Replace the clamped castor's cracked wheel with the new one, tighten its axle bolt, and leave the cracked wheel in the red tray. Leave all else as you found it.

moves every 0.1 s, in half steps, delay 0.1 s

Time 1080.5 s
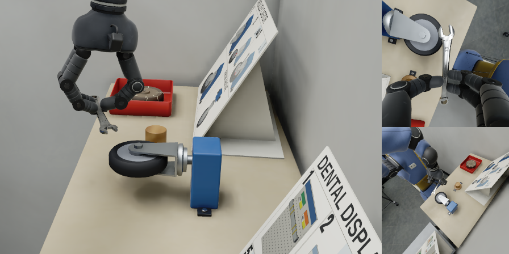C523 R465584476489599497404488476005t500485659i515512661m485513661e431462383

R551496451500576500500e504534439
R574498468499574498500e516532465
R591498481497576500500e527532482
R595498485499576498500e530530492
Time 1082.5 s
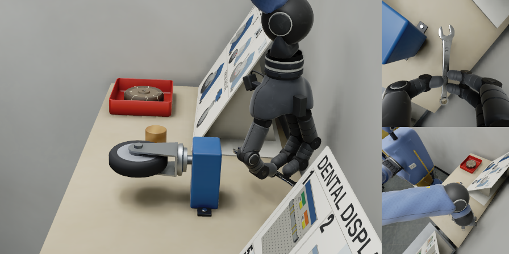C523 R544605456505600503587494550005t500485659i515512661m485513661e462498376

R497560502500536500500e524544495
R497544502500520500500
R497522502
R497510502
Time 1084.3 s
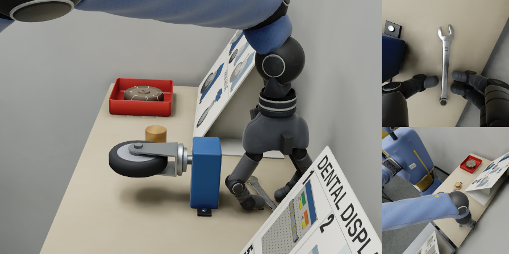C523 R544618456506600501596494528025t500474658i515522661m485522661e467508375

Ri500501499
Rt500499501
Rt500500501
Rt500501501m500500499
hold
R497492502t500491500i500509500m500510499
R500480503t500484507i500517509m500518509
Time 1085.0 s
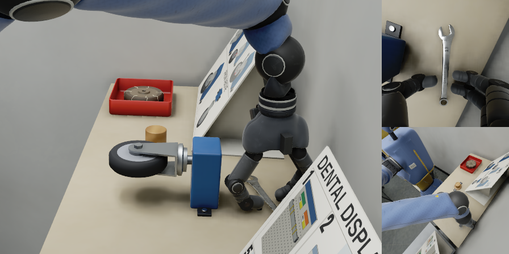C523 R543618455505600501596494528028t500472659i515523660m485522660e467508375

R497460502t500479516i500518516m500519516
R494436502t500478516i500524516m500524516
R484414502t500478510i500525509m500525509e477458503
R472400504498500501500t500477503i500524503m500524503e471450505
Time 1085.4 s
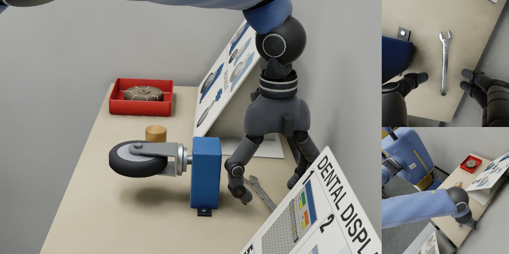C523 R543608456506600502596494528080t500447675i515549677m485549676e465504375

R462392504t500482500i500522500m500521500e465446504
R452390504498500504500t500486499i500514500m500514500e464448502
R435388504t500481497e459446499
R422398504498502504500t500477497e457450493
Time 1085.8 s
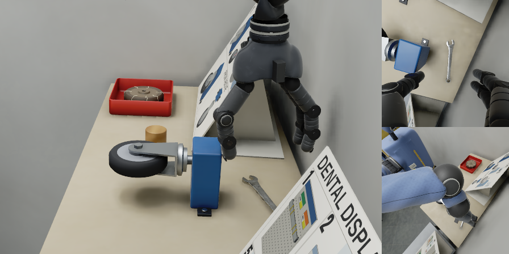C523 R536586456505600501596495528111t500440678i515574678m485573678e457492375

R417406503t500487498e457456490
R415418505499500506500t500499500e456460489
R408424505499500506500t500504501e449452489
R402422504498500507500t500504501e438444492
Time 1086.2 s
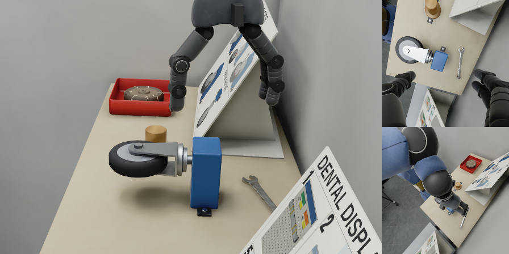C523 R517567456503600501596496528132t500421676i515575678m485575678e446481372

R404426506e427434500
R412432507e410422511
R426442506498500504500e411424518
R445456504e426442519
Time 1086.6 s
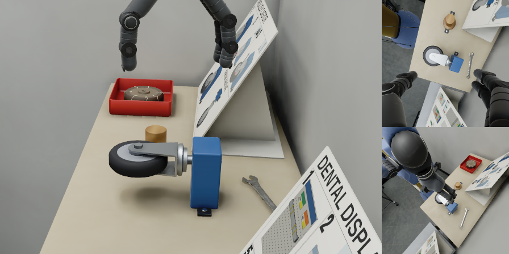C523 R498552457502600500596498528129t500424677i515575678m485575678e429467371

R468476502e451466512
R487490500e481486505
Re497498500
hold
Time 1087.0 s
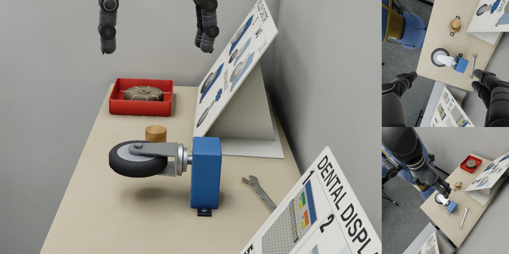C523 R492547457501600500596500528129t500424677i515575678m485575678e417458374

hold
hold
hold
hold
hold
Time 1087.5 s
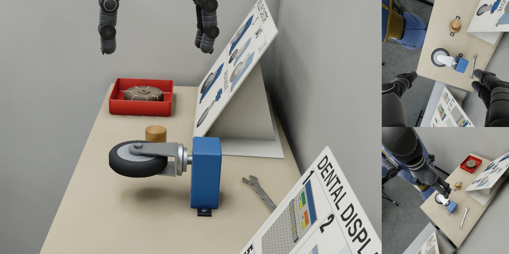C523 R492547457500600500596500528129t500424677i515575678m485575678e417458374

hold
hold
hold
hold
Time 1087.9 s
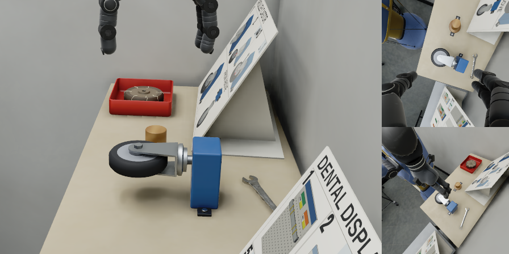C523 R492547457500600500596500528129t500424677i515575678m485575678e417458374

hold
hold
hold
hold
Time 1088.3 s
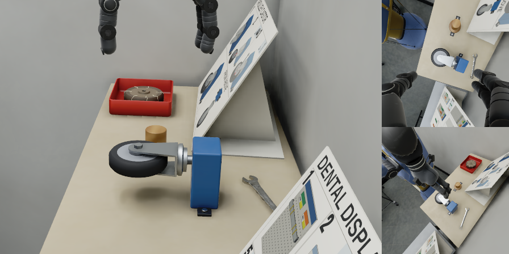C523 R492547457500600500596500528129t500424677i515575678m485575678e417458374

done
